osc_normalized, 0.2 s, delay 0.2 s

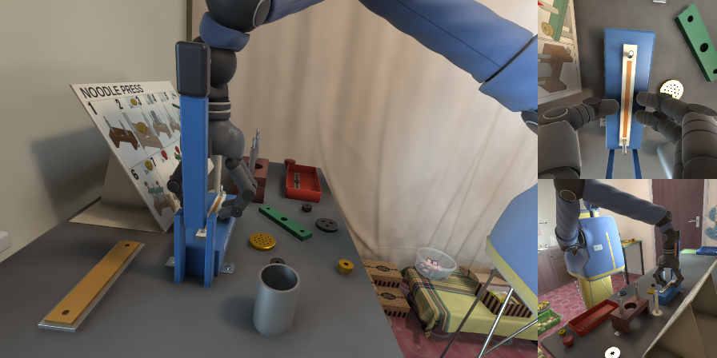R 720 44 63, -5 -2 -100, -97 -22 5, 24, tips 0 -24 159, 15 22 161, -15 22 161. Base. Camera 525 463 316, 21 -91 -36, -96 -27 12

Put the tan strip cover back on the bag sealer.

[0.064, 0.046, 0.139, 0.000, 0.000, 0.000, 0.54, 0.000, -0.031, 0.000, 0.000, 0.028, 0.000, 0.000, 0.028, 0.000, 0.000, 0.000, 0.000]
